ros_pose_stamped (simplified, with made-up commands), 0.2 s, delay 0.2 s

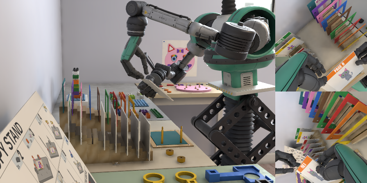R 413 111 199, 7 99 12, 73 3 -68, 0, tips 16 41 124, 22 55 125, 4 53 125, -12 51 121, -27 51 110. L 457 225 258, -58 -5 -82, -82 11 57, 7, tips 16 -35 124, 21 -58 126, 5 -56 125, -12 -54 121, -27 -54 110. Base. Camera 664 1334 391, -17 -97 -17, -99 17 1
right_pose: {position: {x: 0.4125, y: 0.1110, z: 0.1988}, orientation: {x: -0.618, y: -0.241, z: -0.323, w: 0.675}}
right_gripper: {position: 0.0000}
right_thumb: {thumb_x: 0.0156, thumb_y: 0.0411, thumb_z: 0.1237}
right_index: {index_x: 0.0217, index_y: 0.0547, index_z: 0.1255}
right_middle: {middle_x: 0.0045, middle_y: 0.0532, middle_z: 0.1252}
right_ring: {ring_x: -0.0123, ring_y: 0.0515, ring_z: 0.1214}
right_little: {little_x: -0.0274, little_y: 0.0509, little_z: 0.1096}
left_pose: {position: {x: 0.4574, y: 0.2254, z: 0.2578}, orientation: {x: 0.641, y: -0.705, z: -0.184, w: 0.241}}
left_gripper: {position: 0.0067}
left_thumb: {thumb_x: 0.0161, thumb_y: -0.0352, thumb_z: 0.1240}
left_index: {index_x: 0.0208, index_y: -0.0577, index_z: 0.1257}
left_middle: {middle_x: 0.0045, middle_y: -0.0559, middle_z: 0.1254}
left_ring: {ring_x: -0.0124, ring_y: -0.0541, ring_z: 0.1210}
left_little: {little_x: -0.0273, little_y: -0.0536, little_z: 0.1095}
base: {forward: 0.0000, left: 0.0000, turn_left: 0.000}

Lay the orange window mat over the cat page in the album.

right_pose: {position: {x: 0.3905, y: 0.1111, z: 0.1698}, orientation: {x: -0.681, y: -0.150, z: -0.234, w: 0.678}}
right_thumb: {thumb_x: 0.0170, thumb_y: 0.0572, thumb_z: 0.1169}
right_index: {index_x: 0.0206, index_y: 0.0439, index_z: 0.1214}
right_middle: {middle_x: 0.0045, middle_y: 0.0482, middle_z: 0.1232}
right_ring: {ring_x: -0.0126, ring_y: 0.0503, ring_z: 0.1211}
right_little: {little_x: -0.0271, little_y: 0.0515, little_z: 0.1096}
left_pose: {position: {x: 0.4714, y: 0.1768, z: 0.2375}, orientation: {x: 0.673, y: -0.718, z: -0.106, w: 0.145}}
left_gripper: {position: 0.0149}
left_thumb: {thumb_x: 0.0151, thumb_y: -0.0316, thumb_z: 0.1240}
left_index: {index_x: 0.0208, index_y: -0.0617, index_z: 0.1258}
left_middle: {middle_x: 0.0045, middle_y: -0.0617, middle_z: 0.1256}
left_ring: {ring_x: -0.0124, ring_y: -0.0621, ring_z: 0.1220}
left_little: {little_x: -0.0273, little_y: -0.0643, little_z: 0.1095}
